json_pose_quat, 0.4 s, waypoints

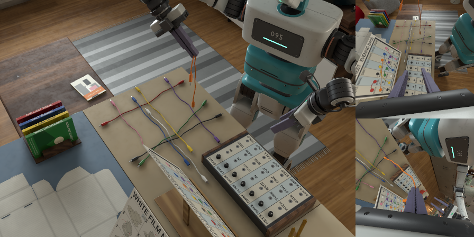R 421 -178 443, -13 66 -74, -37 66 66, 2. L 477 202 385, -3 -50 -87, -100 5 0, 45. Base. Camera 1320 452 1325, -53 -41 -75, -62 79 0
{"right": {"position": [0.421, -0.178, 0.443], "rotation": [0.009, -0.199, 0.910, 0.363], "gripper": 0.002}, "left": {"position": [0.477, 0.202, 0.385], "rotation": [0.188, 0.664, -0.701, 0.179], "gripper": 0.045}, "base": [0.000, 0.000, 0.000]}

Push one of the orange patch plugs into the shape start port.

{"right": {"position": [0.421, -0.178, 0.442], "gripper": 0.000}}
